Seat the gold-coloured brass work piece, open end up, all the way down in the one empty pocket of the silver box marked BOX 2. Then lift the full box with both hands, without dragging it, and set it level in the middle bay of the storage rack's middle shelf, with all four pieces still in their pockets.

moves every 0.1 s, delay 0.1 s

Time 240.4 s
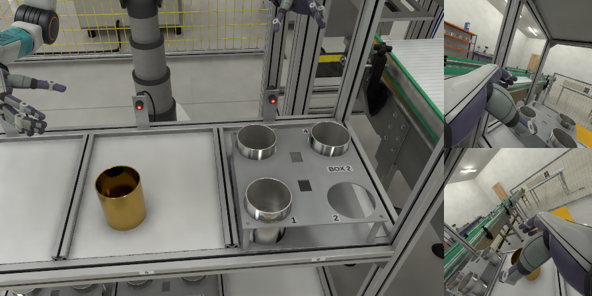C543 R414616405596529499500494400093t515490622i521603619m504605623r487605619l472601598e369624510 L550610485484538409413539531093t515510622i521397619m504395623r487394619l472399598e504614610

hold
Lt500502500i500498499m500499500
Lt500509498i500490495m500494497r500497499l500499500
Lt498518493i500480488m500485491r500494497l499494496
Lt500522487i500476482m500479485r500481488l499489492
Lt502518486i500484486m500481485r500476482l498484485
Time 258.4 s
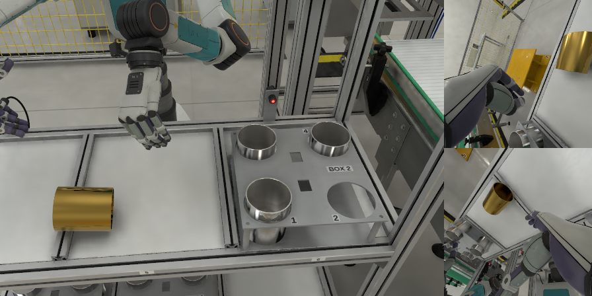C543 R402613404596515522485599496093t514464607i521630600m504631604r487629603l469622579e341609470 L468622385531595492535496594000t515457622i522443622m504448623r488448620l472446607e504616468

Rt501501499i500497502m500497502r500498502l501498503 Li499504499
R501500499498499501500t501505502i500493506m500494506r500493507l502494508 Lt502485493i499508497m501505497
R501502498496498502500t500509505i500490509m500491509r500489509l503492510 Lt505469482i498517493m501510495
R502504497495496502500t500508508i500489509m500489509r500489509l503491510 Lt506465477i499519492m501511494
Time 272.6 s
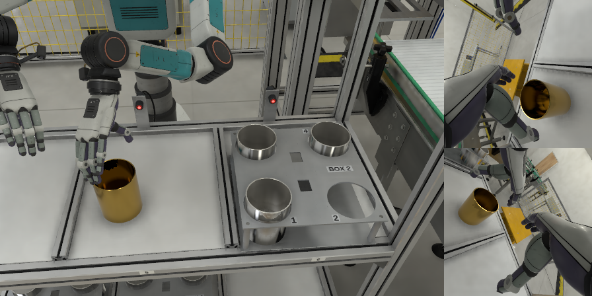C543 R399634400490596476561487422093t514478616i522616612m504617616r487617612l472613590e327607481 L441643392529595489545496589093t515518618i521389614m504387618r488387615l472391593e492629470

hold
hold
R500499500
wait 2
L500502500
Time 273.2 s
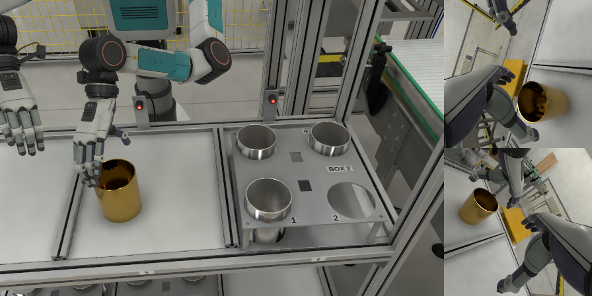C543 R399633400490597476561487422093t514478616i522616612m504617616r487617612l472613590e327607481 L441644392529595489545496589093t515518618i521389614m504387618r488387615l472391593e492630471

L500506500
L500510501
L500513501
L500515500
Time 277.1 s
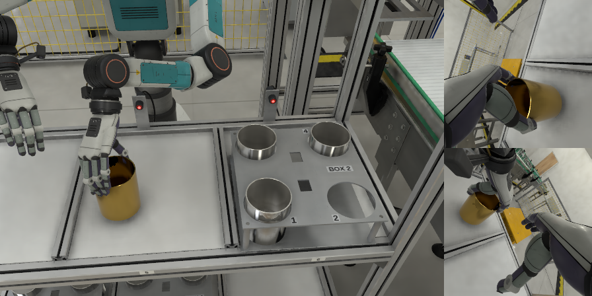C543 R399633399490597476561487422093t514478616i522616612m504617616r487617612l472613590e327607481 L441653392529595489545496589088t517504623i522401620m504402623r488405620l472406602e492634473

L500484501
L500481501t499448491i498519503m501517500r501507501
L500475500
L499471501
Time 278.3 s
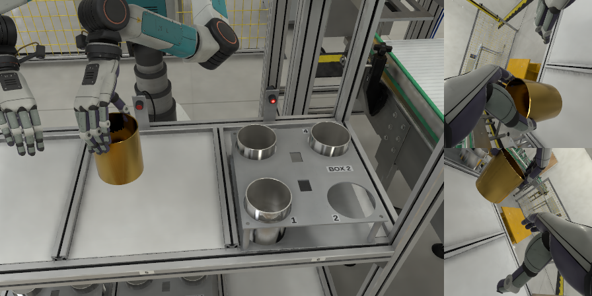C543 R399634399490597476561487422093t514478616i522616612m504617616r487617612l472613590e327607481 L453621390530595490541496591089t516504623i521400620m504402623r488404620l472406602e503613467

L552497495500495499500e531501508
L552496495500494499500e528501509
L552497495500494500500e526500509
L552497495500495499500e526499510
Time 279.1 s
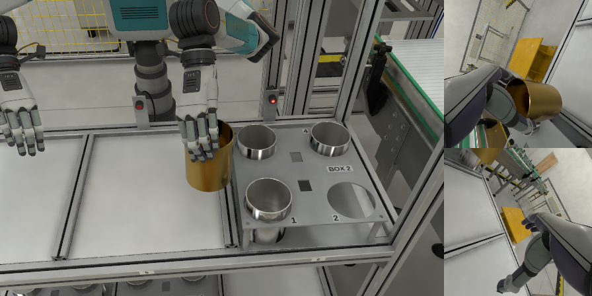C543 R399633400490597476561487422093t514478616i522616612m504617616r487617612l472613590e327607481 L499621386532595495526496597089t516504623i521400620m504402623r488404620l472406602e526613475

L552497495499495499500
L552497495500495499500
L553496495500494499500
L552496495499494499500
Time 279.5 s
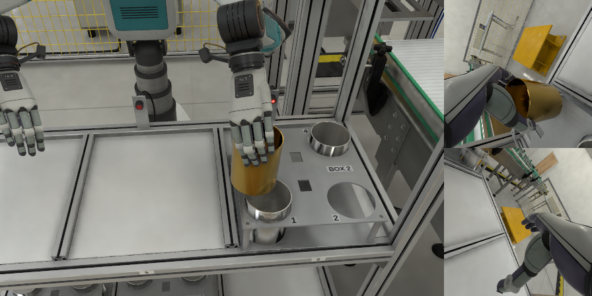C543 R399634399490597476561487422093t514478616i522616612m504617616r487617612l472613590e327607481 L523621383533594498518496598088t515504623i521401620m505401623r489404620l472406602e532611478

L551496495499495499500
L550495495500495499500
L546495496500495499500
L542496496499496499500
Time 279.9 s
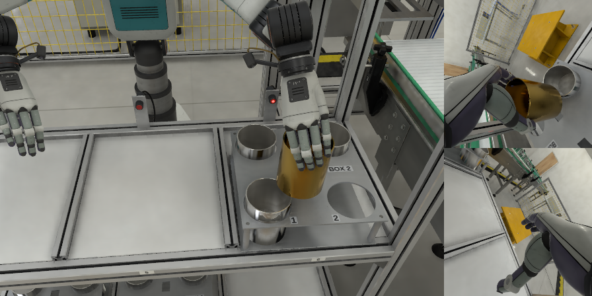C543 R399633400490596476561487422093t514478616i522616612m504617616r487617612l472613590e327607481 L545621381534594501510496599088t515504623i521400620m505401623r489404620l472406602e534606479

L539496496499496499500t500448491i499517503m500518500r500508501
L536496497499496499500
L531497497499497499500
L526500497500497499500
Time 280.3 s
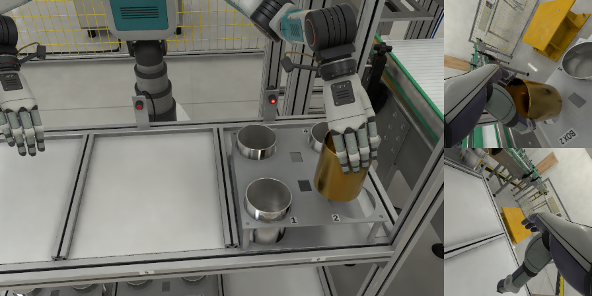C543 R399634399490596476561487422093t514478616i522616612m504617616r487617612l472613590e327607481 L563622380534594502504496600088t515504623i521400620m504401623r488404620l472406602e533599478

L517506498
L508512499
L502514500499500499500
L500511501
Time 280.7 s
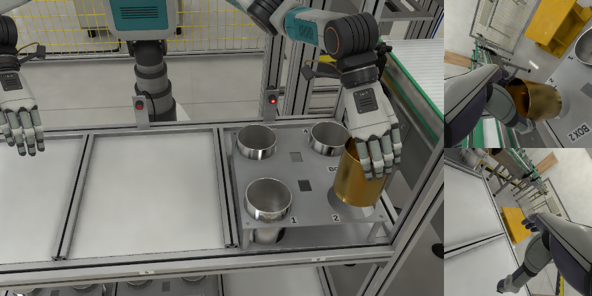C543 R399633400490596476561487422093t514478616i522616612m504617616r487617612l472613590e327607481 L570627379534594503502496600088t515504623i521400620m504401623r488404620l472406602e532599477

L499506501
L499503501
Lt501448491
hold
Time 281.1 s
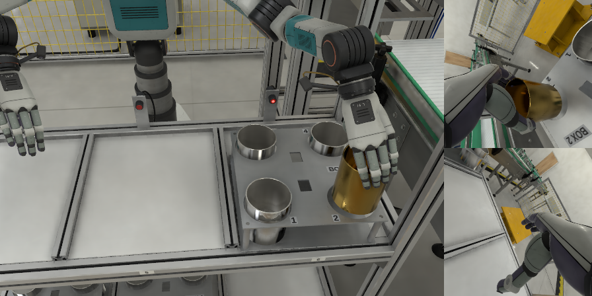C543 R399633399490597476561487422093t514478616i522616612m504617616r487617612l472613590e327607481 L570631379534594503502497600088t515504623i521400620m504401623r488404620l472406602e533602478

L499496501
hold
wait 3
L498495502
hold
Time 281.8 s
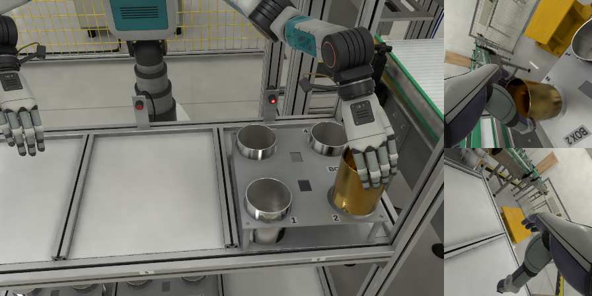C543 R399634399490597476561487422093t514478616i522616612m504617616r487617612l472613590e327607481 L570631379534594503501496600088t516504623i521400620m504401623r488404620l472406602e533602478

Li498517503m500519500r501509501
hold
hold
L498499502
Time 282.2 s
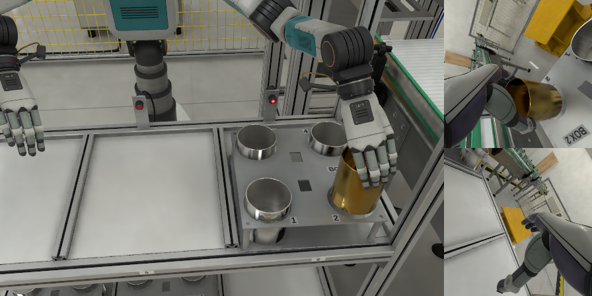C543 R399634399490597476561487422093t514478616i522616612m504617616r487617612l472613590e327607481 L570631379534594503501497600088t516504623i521400620m504401623r488404620l472406602e533602478

L496501503
L497502502
L498502501
L499503501
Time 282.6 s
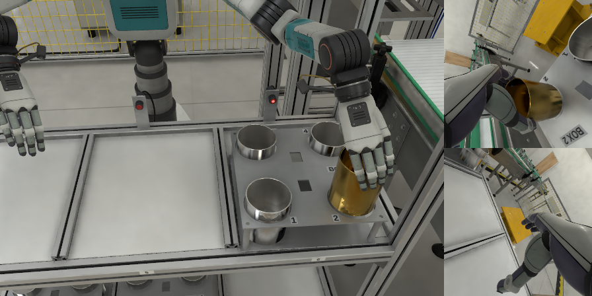C543 R399633400490597476561487422093t514478616i522616612m504617616r487617612l472613590e327607481 L569633380535594503501497600088t516504623i521400620m504401623r488404620l472406602e534605479

L499504501
L499506501t499448491i500516503
L499510501500500500500
L500515500
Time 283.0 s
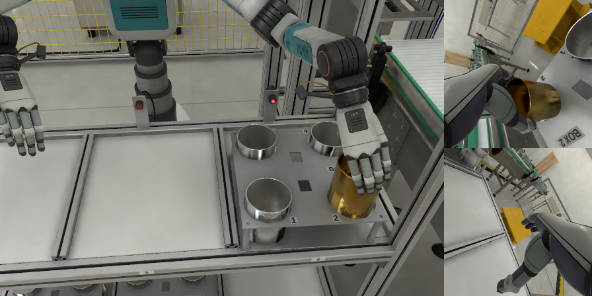C543 R399633400490597476561487422093t514478616i522616612m504617616r487617612l472613590e327607481 L569638380534594503501496600088t516504623i521400620m504401623r488404620l472406602e534607479

L500519500
L499521500
L499521501
L499518501
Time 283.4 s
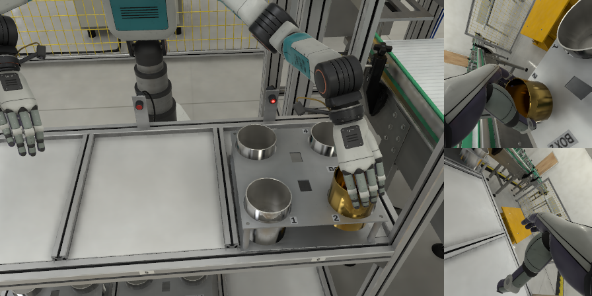C543 R399634399490597476561487422093t514478616i522616612m504617616r487617612l472613590e327607481 L569648379534594503501496600088t516504623i521400620m504401623r488404620l472406602e534612480

L500515501
L500509500
L499505500
L499500501
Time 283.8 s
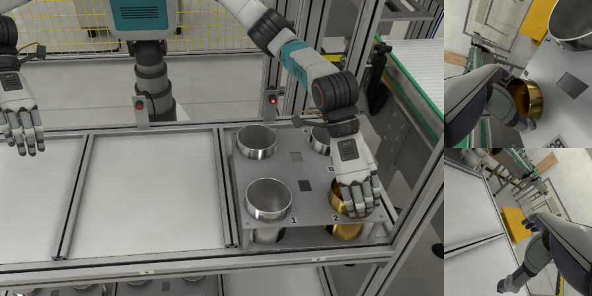C543 R399634399490597476561487422093t514478616i522616612m504617616r487617612l472613590e327607481 L569654379534594503501496600088t516504623i521400620m504401623r488404620l472406602e533614480

hold
hold
hold
R502500501501502499500t501502501i500497502m500498501l500499501 L500499500t498460497i499512503m500514501r501507501l501501501
R506500500503504497500t501505503i500493504m500495504r500497503l500495504 L500500500t499486501i500504501m500505501r500502500l500500501
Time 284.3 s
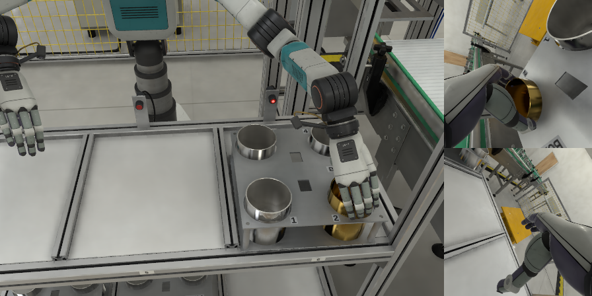C543 R399634400490597476561487422093t514478616i522616612m504617616r487617612l472612590e327607481 L569655379534594503501496600089t516504623i521400620m504401623r488404620l472406602e533614480

R510501499504506496500t501508505i500491506m500492506r500493505l500492506 Lt500501500i500501500m500499500r500499500
R513502498505508496500t500510506i500490506m500490506r500490506l500490507 Li500501500l500499499
R516502498507510494500t500508504i499490505m500489504r500489505l500491506 Lm500499500r500499500
R519503498508512493500t500504501i499490503m500489501r500489503l500492505 Lt500499500i500499499m500499500r500499500l500499499
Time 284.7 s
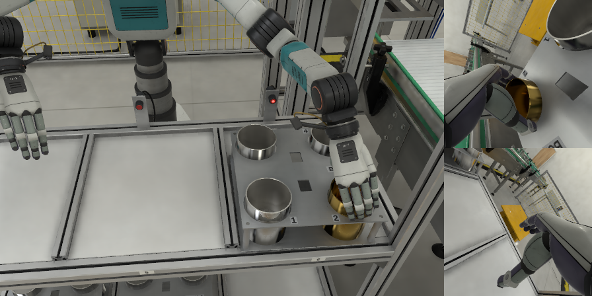C543 R404635399494599484552489415093t515487621i522605619m504607622r487609617l472603597e332608476 L569655379534594503501496600093t516507623i521398619m504400623r488402620l472405602e533614480

R521504498509513492500t500496498i500490503m500489500r500490501l500494504e518501485 Lt500502499i500497498m500497500r500497500l500496498
R522504497509513492500t500487493i500491502m500489500r500491500l500495503e518500486 L500499501t497507496i500492495m500493498r500495500l500493496
R522503497509513492500i500497501m500489500r500491500l500494503 L500495501t496510495i500492496m500490496r500490498l500490494
R522503497509513492500i500496501m500489500r500490500l501493503 L500490501t500507497i500495498r500490497l500492495
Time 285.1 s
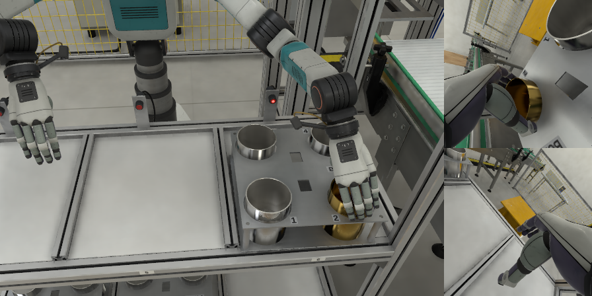C543 R414637398504600498533497406093t515481618i521593622m504593623r487596619l472595602e340609470 L569654379535594503501496600093t514511620i522393616m504395622r488398620l472400599e533614480

R522504498509514492500i500494501m500489500r500489500l501492503 L500484501t502503499i500499500m500496498l500494496
R522504498509514491500i500491501m500489500r500489500l501491503 L500479500i500501501r500496498
R522504497509513491500i500490500m500489500r500489500l500490503 L500472501500499501500l500499499
R522504497509513492500i500489500m500489500r500489500l500490502 L500469502500498501500
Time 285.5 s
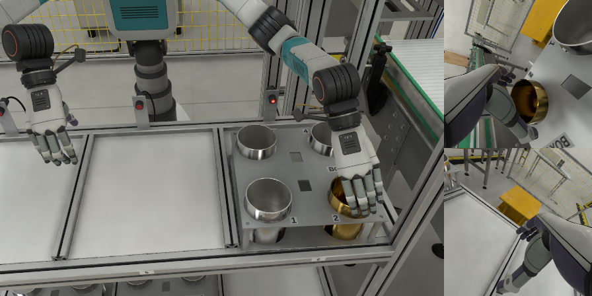C543 R424638398518598510513508401090t514477615i521585623m504579623r487583619l473585606e349611465 L569647380534594503501497600093t515516618i522390615m504389619r488389616l472393594e534611480

R522504498509513492500i500489500m500495500r500490500l500489502 L501477505498493503500
R521504498509514492500t501501500r500495500l500496501 L501489508497487505500e511501507
R522504498509514492500t501513505m500497499r500496500l500496500 L501496509497485506500e511504508
R522504498509513492500t501501501m500498500r500499500 L501496510497484506500e507506506
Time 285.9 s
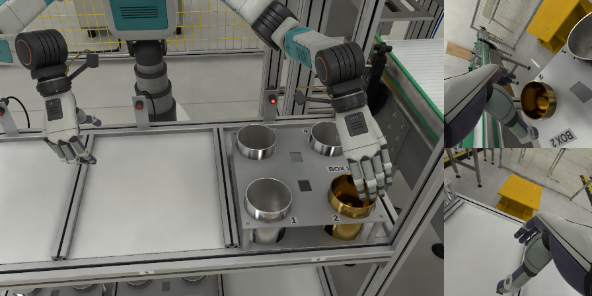C543 R434640397533593519494522403080t514478616i521573623m504572623r487572619l472574608e358613462 L569639382529596504488499599093t515516618i521391616m504389619r488388616l472393594e537610482

R522504498508513492500t500502501i500497500r500499500l500498500 L501497510497484507500e505507506
R521504498508514492500t500502501 L501497510497484507500
R521505499509514491500t500508504 L502498510498485506500
R522505499509513491500t500510504 L502497509497485506500
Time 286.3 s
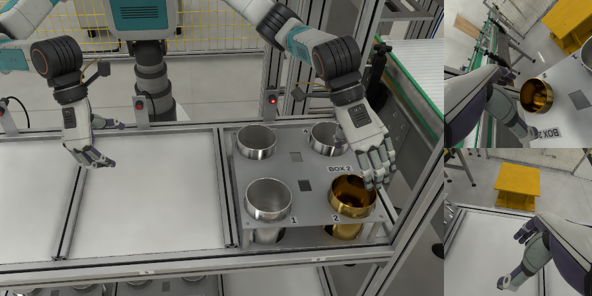C543 R445642396548585523478537410071t515484619i521570623m504570623r487571619l472572608e366615460 L569638386518598505464502593093t515516618i521391616m504389619r488388616l472393594e540613485

R522505499509513492500t500509502e517503496 L505499508497484506500
R522505498509514492500t500508501 L508502506497484506500
R522505498509514492500t500509500 L509503504497485506500
R522505499509513492500t500510500 L508502504497485506500
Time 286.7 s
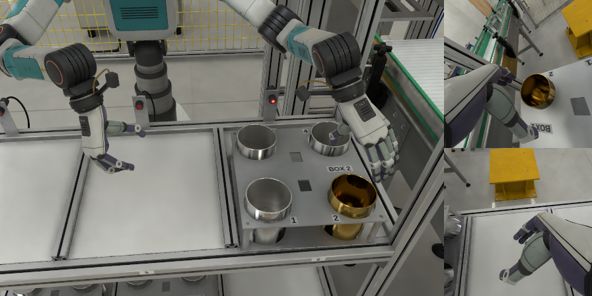C543 R455645395563574523466553422060t515495622i521570623m504570623r487571619l472572608e374617458 L571638389508600503443502582093t515516618i522391616m504389619r488388616l472393594e540614486

R521505499509513491500t500511500 L509502505497484506500
R521506499509514491500t500511500 L509503505497484507500
R522506500509514492500t500511500 L509503505497484506500
R523505500509513492500t500511500 L509502505497485506500
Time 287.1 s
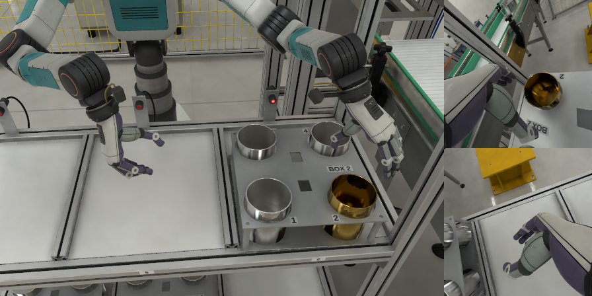C543 R465647395576562518460568438047t515509622i521570623m504570623r487571619l472572608e382620458 L575640391497600499425498566093t515516618i522391616m504389619r488388616l472393594e540614485

R522506499509513492500t500511500 L509503505497485506500
R522507499509514491500t500511500 L509503505497484506500
R522507500509514491500t501516497i500491499m500495499 L509503505498484506500
R523506500509514492500t500501500i501500500m499500500 L509502505497485506500
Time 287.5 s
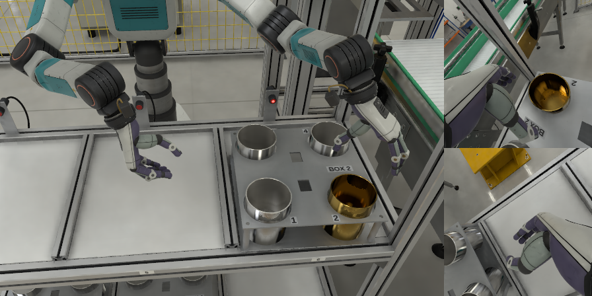C543 R475650394586549510459581458033t515522622i521570623m504570623r487571619l472572608e390624459 L579642393489599493411493546093t515516618i522391616m504389619r488388616l472393594e539614485

R522507500509514492500t500500501i500502500m500501500 L509502505497485506500
R523508500509513492500t500497501e515504503 L509503506497484506500
R523507500509513492500 L508503505497484506500
R522506500509514492500 L508503505497485506500
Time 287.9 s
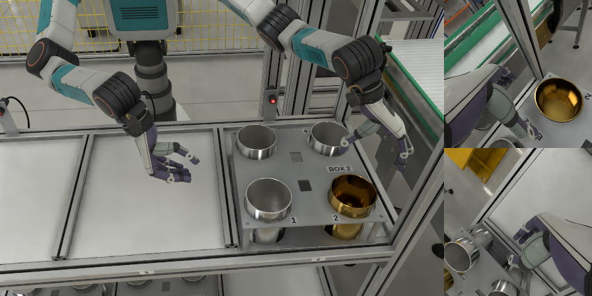C543 R486652394592538497462590478030t515525622i521570623m504570623r487571619l472572608e398626461 L582643395482597484404486524093t515516618i522391616m504389619r488388616l472393594e539613484

R522508500509513492500 L507502504498487505500
R521508500508512492500e514502504 L506502504498489504500
R518506500507511493500e509498501 L505501503498491503500
R514504500506509495500e506497500 L504501504499492503500
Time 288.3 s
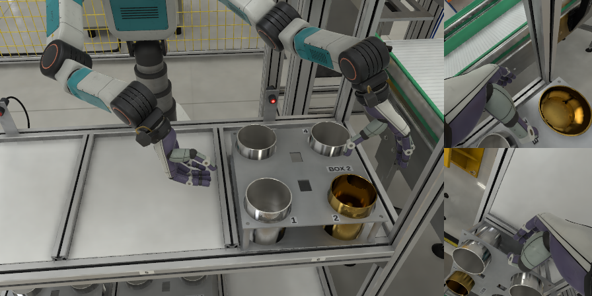C543 R495656393595528484471596497030t515525622i521570623m504570623r487571619l472572608e404627462 L585644396478595477402479506093t515516618i522391616m504389619r488388616l472393594e539611483

R511504501504506496500e504497500 L502501502499495502500
R507503501503504497500e503498500 L502500501499497501500
R503501500e502498500
R501500500500501500500 L500499501500499500500
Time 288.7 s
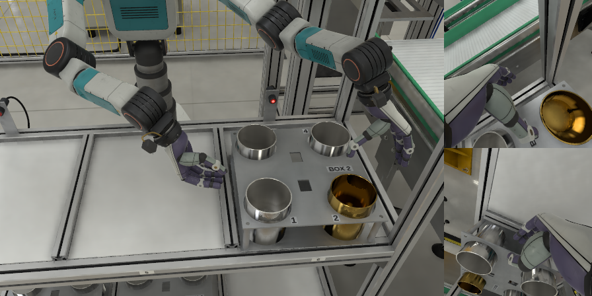C543 R500657393594524477477597506030t515525622i521570623m504570623r487571619l472572608e405626462 L586645397478594474403477500093t515516618i522391616m504389619r488388616l472393594e539611483

hold
hold
hold
hold
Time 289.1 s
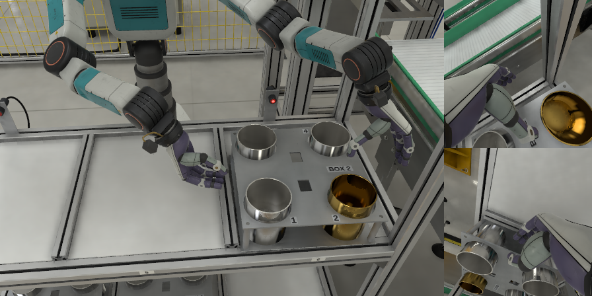C543 R500657393594524476476597506030t515525622i521570623m504570623r487571619l472572608e405626462 L586645397478594474403477499093t515516618i522391616m504389619r488388616l472393594e539611483

L500500500
hold
hold
L500499500
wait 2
Le503497502
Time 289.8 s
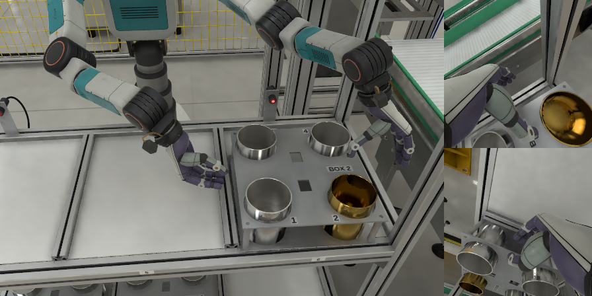C543 R500657393594524476476597506030t515525622i521570623m504570623r487571619l472572608e405626462 L586645396478594474403477499093t515516618i522391616m504389619r488388616l472393594e538610483

Le506494504
Le507493504
Le507493504
Le507492504
